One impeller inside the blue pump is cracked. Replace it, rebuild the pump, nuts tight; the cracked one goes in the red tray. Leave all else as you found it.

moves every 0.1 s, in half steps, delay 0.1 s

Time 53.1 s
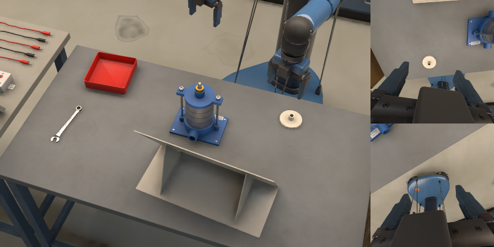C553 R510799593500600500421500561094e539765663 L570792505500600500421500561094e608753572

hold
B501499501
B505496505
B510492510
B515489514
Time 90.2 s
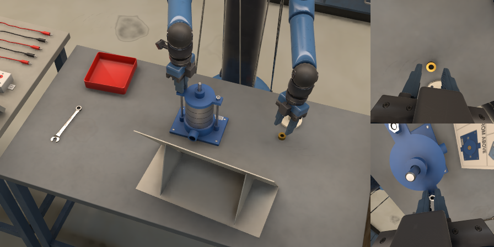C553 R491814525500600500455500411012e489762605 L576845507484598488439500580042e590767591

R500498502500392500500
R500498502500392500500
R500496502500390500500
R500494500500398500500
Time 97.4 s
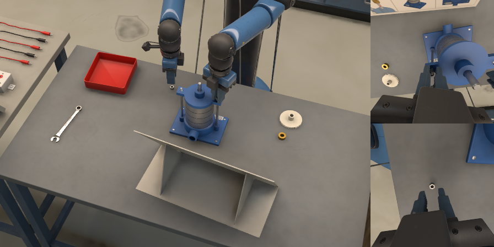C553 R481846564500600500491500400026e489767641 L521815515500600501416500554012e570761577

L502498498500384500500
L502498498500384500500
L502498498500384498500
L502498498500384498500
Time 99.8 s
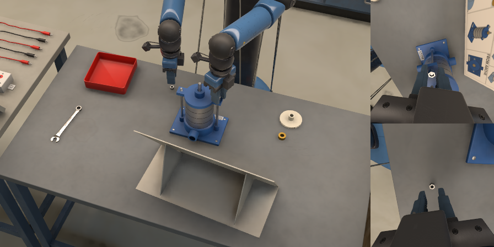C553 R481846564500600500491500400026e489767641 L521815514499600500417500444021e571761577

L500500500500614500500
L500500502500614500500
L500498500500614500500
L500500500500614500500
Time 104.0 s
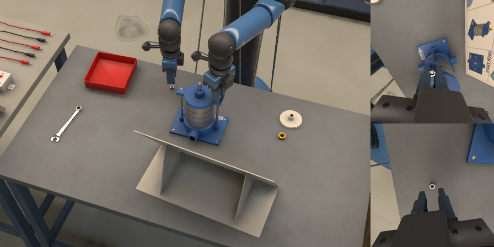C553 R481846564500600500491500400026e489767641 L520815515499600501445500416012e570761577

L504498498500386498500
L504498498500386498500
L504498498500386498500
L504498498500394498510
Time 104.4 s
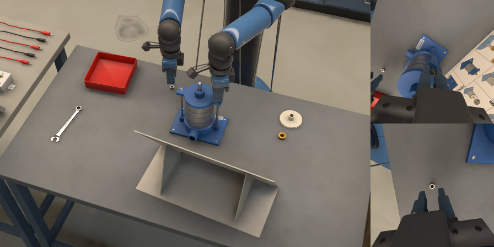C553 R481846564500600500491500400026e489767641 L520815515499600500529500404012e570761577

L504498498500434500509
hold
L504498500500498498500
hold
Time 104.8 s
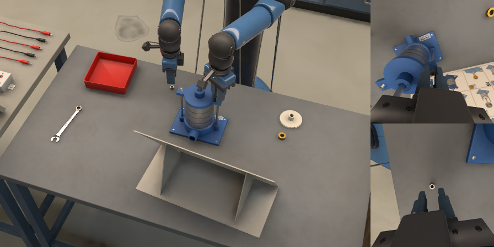C553 R481846564500600500491500400026e489767641 L521815514499600500564500423021e571761577

hold
L500500500500508500500
L498500500500548500500
L500500500500592500500
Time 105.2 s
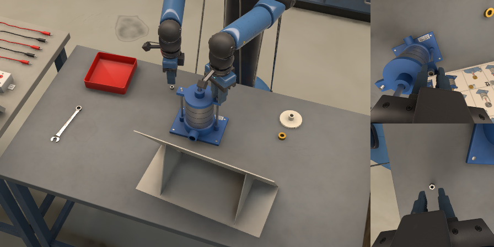C553 R481846564500600500491500400026e489767641 L521814514500600500562500422021e571761577

L500500500500610500500
L500500500500612500500
L500500500500614500500
L500500500500614500500
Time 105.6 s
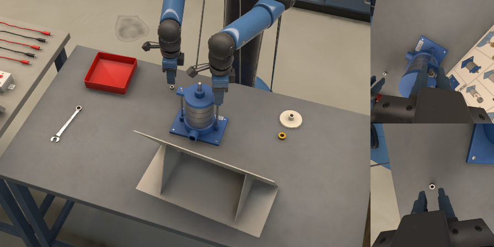C553 R481846564500600500491500400026e489767641 L521815514500600500479500402021e570761577

L500500502500614500500
L500500502500614500500
L500498500500612500500
L502498500502612500500
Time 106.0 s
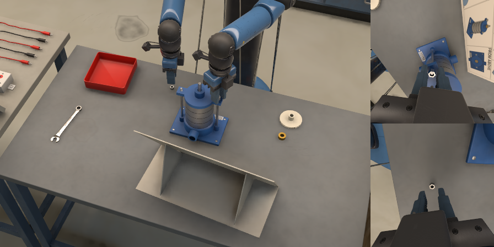C553 R481846564500600500491500400026e489767641 L521815515500600500417500445021e570761577

L502500500502614500500
L500500500500614500500
L500500500500614500500
L500500500500614500500
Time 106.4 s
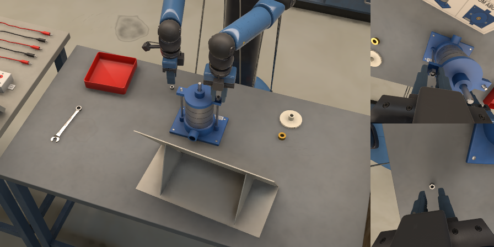C553 R481846564500600500491500400026e489767641 L521815514500600500408500538021e570761577

L500498500500612500500
L500498500500612500500
L500500500500614500500
L500500500500614500500
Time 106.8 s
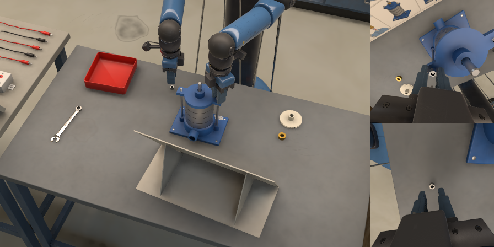C553 R481846564500600500491500400026e489767641 L521815514500600500459500591021e570761577

L500500500500614500500
L500500500500614500500
L500500500500614500500
L500498500500612500500
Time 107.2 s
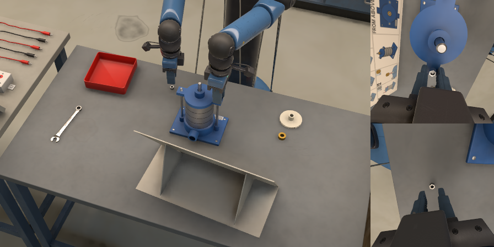C553 R481846564500600500491500400026e489767641 L521815514500600500554500584021e570761577

L500498502500612500500
L500500500500606500479
L500500500500566500500
hold
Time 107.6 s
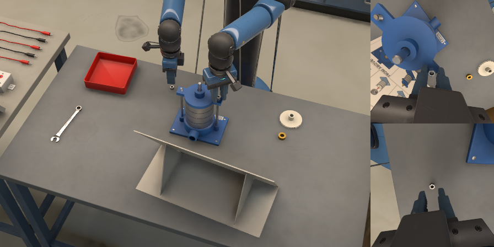C553 R481846564500600500491500400026e489767641 L521815514500600500598500520021e570761577

hold
hold
L502500500500500500500
hold
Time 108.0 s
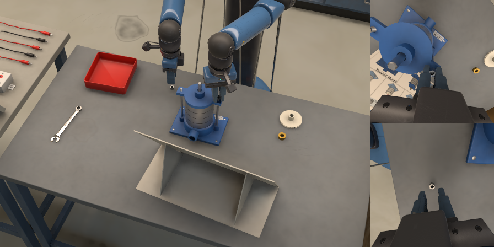C553 R481846564500600500491500400026e489767641 L521815514500600500599500517012e570761577

hold
L502500500500452500500
L502498500500402500500
L502498500500388500500
L500498500500388500500
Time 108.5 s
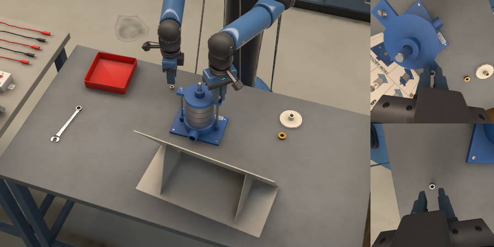C553 R481846564500600500491500400026e489767641 L521815514500600500586500551012e570761577

L500498500500386500500
L500498500500386500500
L500498500500388500500
L500500498500388500500
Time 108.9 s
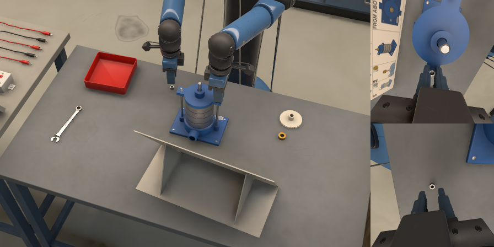C553 R481846564500600500491500400026e489767641 L521815515500600500506500600012e570761577

L500500498498386500500
L500500498500386500500
R500500500 L500498498500388500500
L500498496500386498500
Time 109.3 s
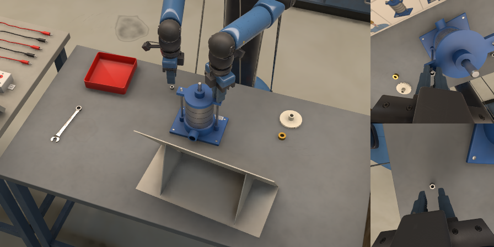C553 R481845564500600500491500400026e489767641 L521815515500600501427499569012e571761577

L500498496500386498500
L500498496498386500500
L502498496498386500500
L502498496498386500500
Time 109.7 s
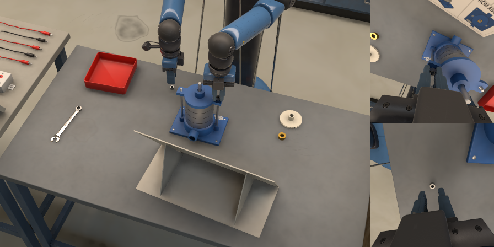C553 R481846564500600500491500400026e489767641 L521814515500600501400500499012e570761577

L502498496498386498500
L502498496500386498500
L504498496500386500500
L504498496498388500500
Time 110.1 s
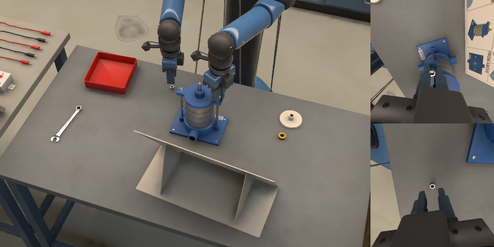C553 R481846564500600500491500400026e489767641 L520814515499600501445500416012e570761577

L504498496500388498500
L504498498500386498500
L504498498498386498500
L504500498500394498510
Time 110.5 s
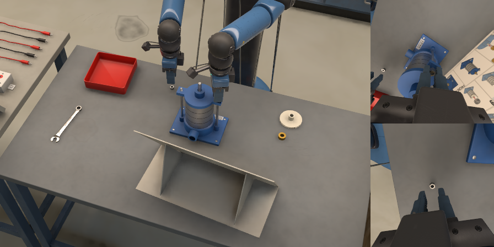C553 R481846564500600500491500400026e489767641 L520814515499600500518500402012e570761577

L504500500500434498509
hold
L504500500500498500500
L502500500500508500500
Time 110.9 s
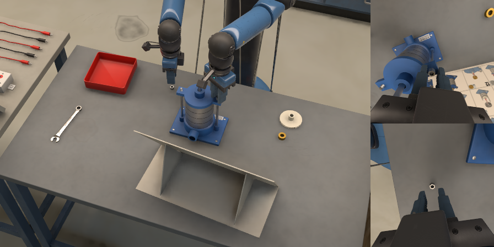C553 R481846564500600500491500400026e489767641 L521814515500600500564500423021e571761577

L500500500500548500500
L498500500500592500500
L498500500500610500500
L500498502500614500500
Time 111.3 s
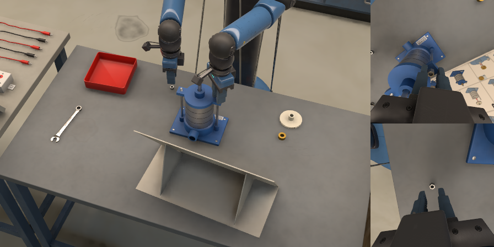C553 R481846564500600500491500400026e489767641 L521815514500600500522500402021e570761577

L500498502500614500500
L500500500500612500500
L500500500500612500500
L502500500500614500500
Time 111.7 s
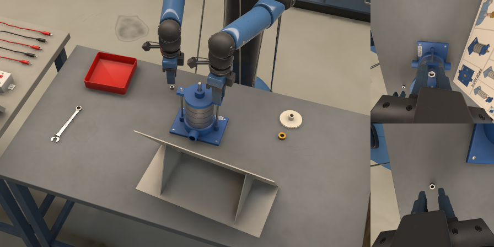C553 R481846564500600500491500400026e489767641 L521814515500600500439500421021e570761577

L502500500500614500500
L500500500500614500500
L500498500500612500500
L500498500500612500500
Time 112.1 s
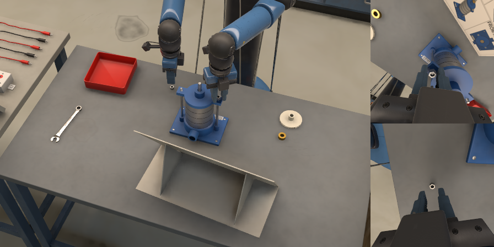C553 R481846564500600500491500400026e489767641 L521815514500600500401500485021e570761577

L500500500500614500500
L500500500500614500500
L500500500500614500500
L500498500500614500500
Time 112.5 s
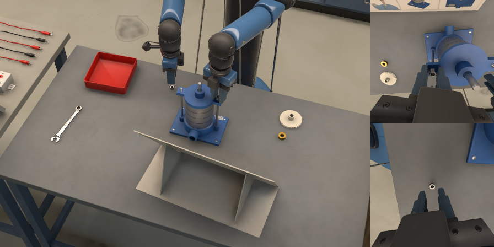C553 R481846564500600500491500400026e489767641 L521814514500600500432500574021e570761577

L500498500500612500500
L500500500500612500500
L500500502500614500500
L500500502500614500500
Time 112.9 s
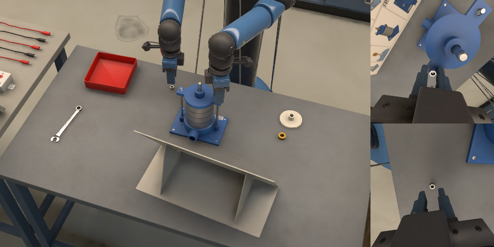C553 R481846564500600500491500400026e489767641 L521814514500600500513500599021e570761577

L500500500500614500500
L500500500500612500500
L500498500498612500500
L500498500498606500479
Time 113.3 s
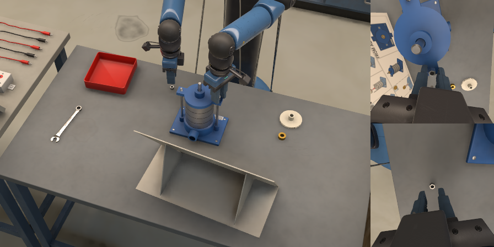C553 R481846564500600500491500400026e489767641 L521814515500600500584500554021e570761577

L500500500500566500500
hold
hold
L500500500500500500500
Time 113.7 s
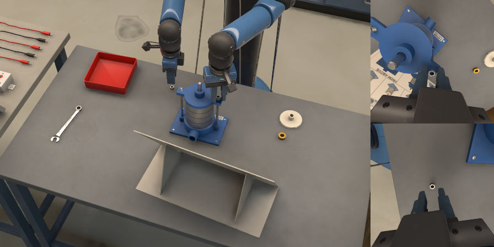C553 R481846564500600500491500400026e489767641 L521814514500600500599500517013e570761577

hold
hold
hold
L502498500500452500500
L502498500500402500500
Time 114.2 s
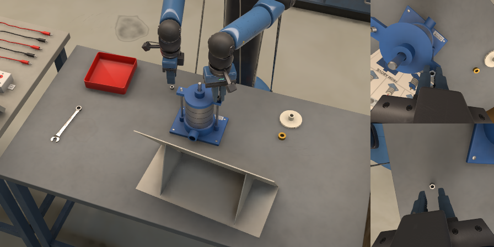C553 R481846564500600500491500400026e489767641 L521814514500600500598500522012e570761577

L502498500500388500500
L502498500500388500500
L500498500500386500500
L500498500500386498500
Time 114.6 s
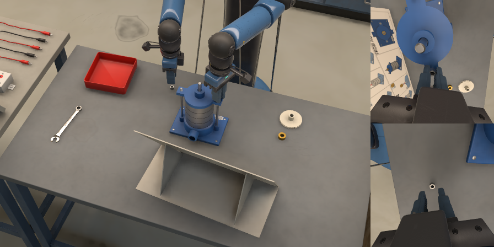C553 R481846564500600500491500400026e489767641 L521814515500600500557500582012e571762577

L500498500500386500500
L500498498500386500500
L500498498500386500500
L500498498500388500500
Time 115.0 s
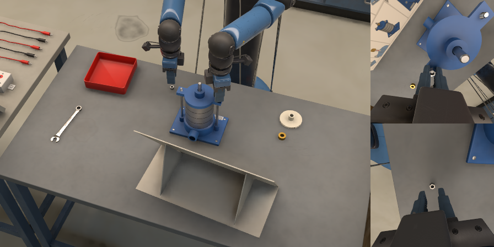C553 R481846564500600500491500400026e489767641 L521814515500600500463500593012e570761577

L500498498500388500500
L500498496500386500500
L500498496500386500500
L502498496498386500500
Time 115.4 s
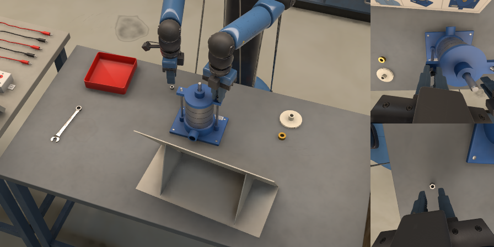C553 R481846564500600500491500400026e489767641 L521814515500600501405500532012e570761577

L502498496498386500500
L502498496500386498500
L502498496500386498500
L502498496498386500500
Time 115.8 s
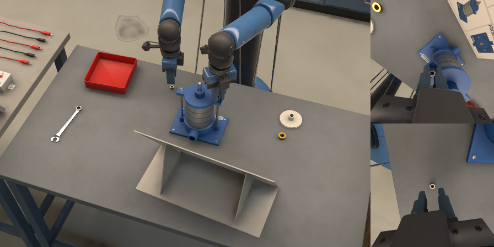C553 R481846564500600500491500400026e489767641 L520814515500600501410500457012e570761577

L504498496498386500500
L504498496500386498500
L504498498500386498500
L504498498498386498500
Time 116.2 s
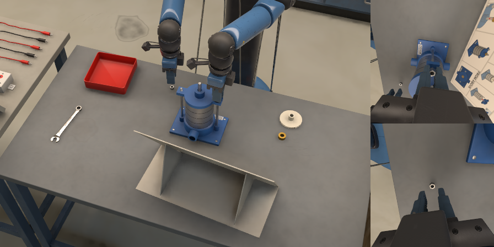C553 R481846564500600500491500400026e489767641 L520814515499600501486501401012e570761577

L504498498500388498500
L504498498500396498510
L504498498498434498509
hold
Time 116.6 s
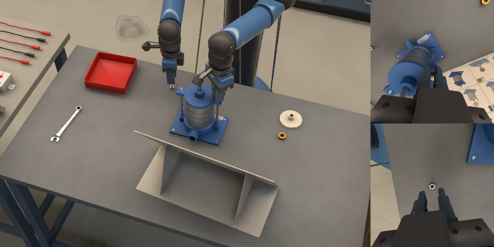C553 R481846564500600500491500400026e489767641 L520814515499600500560500420012e570761577

L504500500500498500500
L502500502500508500500
L500500502500548500500
L498500500500592500500
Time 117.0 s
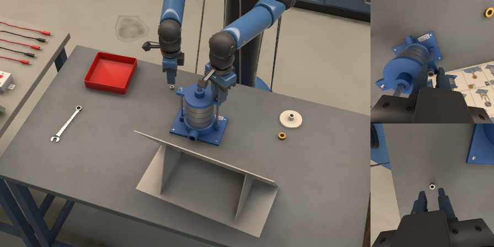C553 R481846564500600500491500400026e489767641 L521814514500600500558500419021e571762577

L500500500500610500500
L500500500500614500500
L500500500500614500500
L500500500500614500500
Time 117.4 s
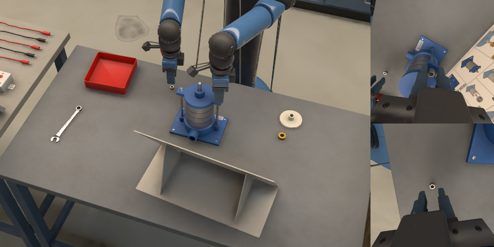C553 R481846564500600500491500400026e489767641 L521814514499600500489500401021e571761577

L500500502500612500500
L500498502500614500500
L500498500500614500500
L500500500500612500500
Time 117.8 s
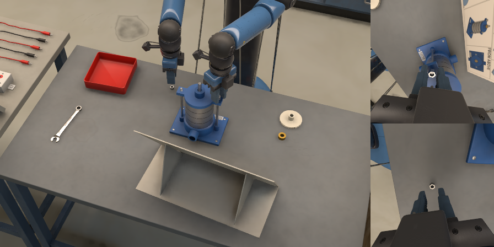C553 R481846564500600500491500400026e489767641 L521814515500600500411500454021e570761577

L500500500500614500500
L500500500500614500500
L500500500500614500500
L500498500500612500500
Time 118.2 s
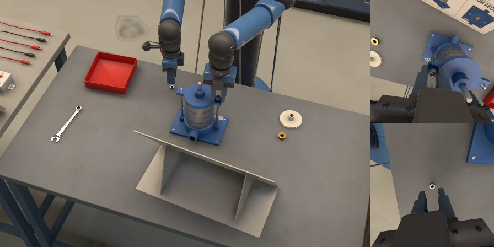C553 R481846564500600500491500400026e489767641 L521814515500600500404500528021e570761577

L500498500500612500500
L500500500500614500500
L502500500500614500500
L500498500500614500500
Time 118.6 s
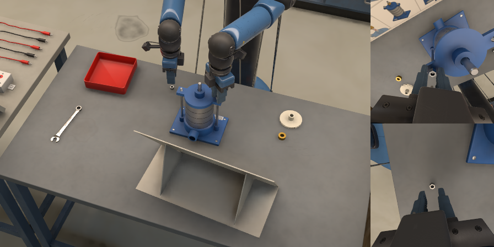C553 R481846564500600500491500400026e489767641 L521814514500600501470500595021e570761577

L500500500500614500500
L500500500500612500500
L500500500498614500500
L500498500498614500500
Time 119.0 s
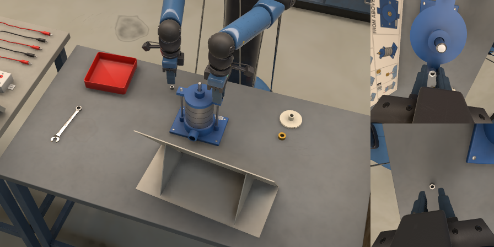C553 R481846564500600500491500400026e489767641 L521814514500600500554500584021e570761577

L500498502500614500500
L500500500500604500479
L502500500500564500500
L502500500500522500500
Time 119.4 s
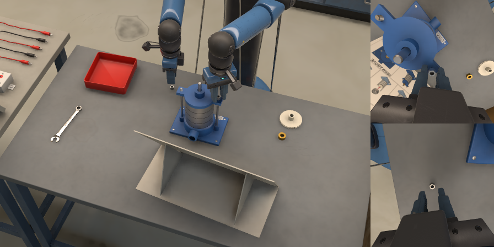C553 R481846564500600500491500400026e489767641 L521814514500600499598500521021e570761577

hold
hold
hold
L502500500500492500500
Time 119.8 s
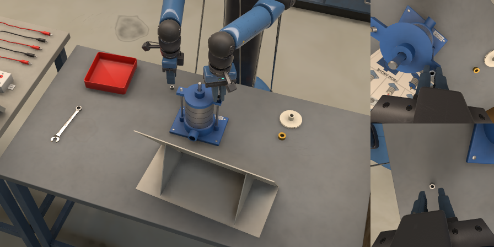C553 R481846564500600500491500400026e489767641 L521814514500600499599500516012e570761577

L502500500500452500500
L502500500500408500500
L502500500500390500500
L500500500500388500500
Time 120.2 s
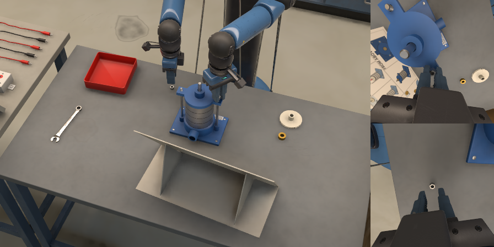C553 R481846564500600500491500400026e489767641 L521814514500600500573500568012e570761577

L500500500500388500500
L500500500500388500500
L500500500500386500500
L500500498500386500500
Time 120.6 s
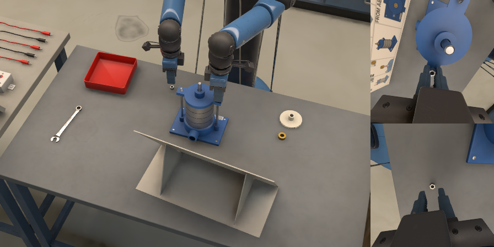C553 R481846564500600500491500400026e489767641 L521814515500600500496500600012e570761577

L500500498500386500500
L500500498500388500500
L500498498500388500500
L500498496500386500500
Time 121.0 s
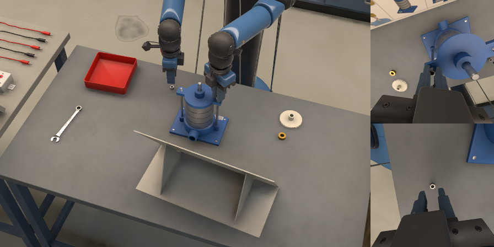C553 R481846564500600500491500400026e489767641 L521814515500600500421500561012e570761577

L500500496500386500500
L500500496498388500500
L502500496498388500500
L502500496500386500500
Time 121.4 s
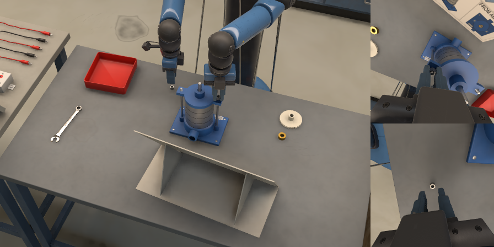C553 R481845564500600500491500400026e489767641 L521814515500600501402500480012e570761577

L502500496500386500500
L502498496498386500500
L504496496498388498500
L504494496500396500500
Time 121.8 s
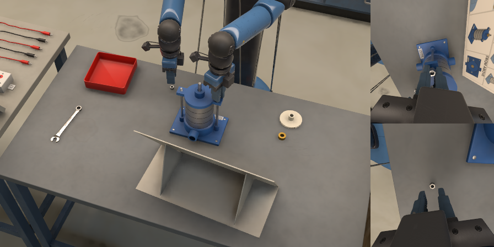C553 R481846564500600500491500400026e489767641 L520814515499600500444500417012e570761577

L504496498500434500500
L504498498
hold
hold
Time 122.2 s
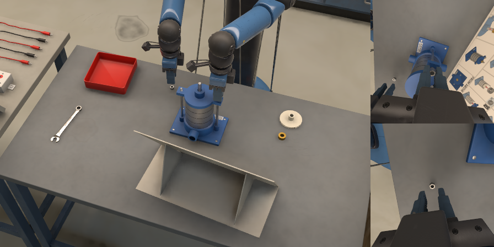C553 R481846564500600500491500400026e489767641 L520813515499600500480500402012e571761577

L504484500500506498500
L508470504500514498500
L516476518500532500500
R500496500500502500526 L526492534500548500500
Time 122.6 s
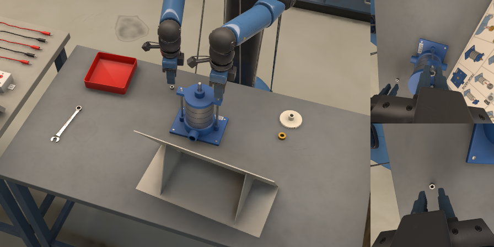C553 R481846564500600500491500400026e489767641 L522809515500600500472500404012e571761577

R502482500500506500500 L530512542500560500500
R504464496500512498500 L530530542500568500500
R510440486500528496500 L528538538500570500500
R516418472498544494500 L524538532500570500500
